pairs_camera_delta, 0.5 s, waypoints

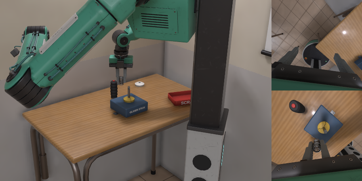R -70 -52 1830, -1 91 41, 100 3 -5, 21. L -351 -3 1414, -1 91 41, 31 -38 87, 110. Base. Camera 869, 1 -91 -41

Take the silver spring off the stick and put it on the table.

R: position x=-73 y=+94 z=-1 rotation rx=-0.2 ry=+14.7 rz=+6.8 grip=-4 | L: position x=+0 y=+0 z=+0 rotation rx=+0.1 ry=+0.0 rz=+0.0 | base forward=+0 left=+0 turn_left=+0.0
